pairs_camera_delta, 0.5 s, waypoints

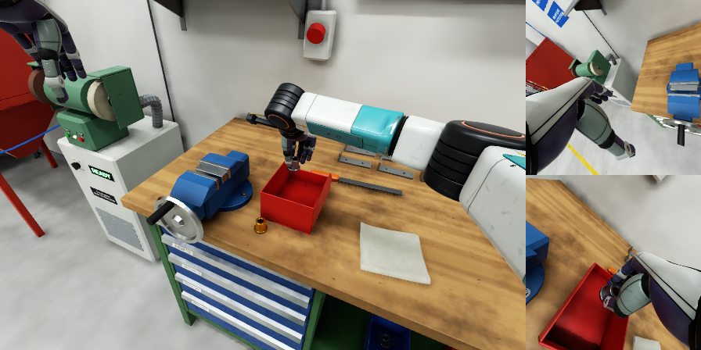R 82 -41 717, 0 81 58, 44 -53 73, 17, tips 15 31 122, 21 62 123, 4 65 123, -12 58 120, -27 61 108. L -316 -152 422, 0 81 59, 32 56 -77, 93, tips 15 10 122, 21 -103 119, 4 -105 123, -13 -106 119, -28 -101 98. Camera 1446, 0 -81 -59

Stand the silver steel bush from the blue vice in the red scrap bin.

R: position x=+8 y=+10 z=+8 rotation rx=+0.0 ry=+0.0 rz=+0.0 grip=-15 thumb thumb_x=+2 thumb_y=+19 thumb_z=-7 index index_x=-1 index_y=-9 index_z=-2 middle middle_x=+0 middle_y=-9 middle_z=-3 ring ring_x=+0 ring_y=+0 ring_z=+0 little little_x=+0 little_y=+0 little_z=+0 | L: position x=+0 y=+0 z=+0
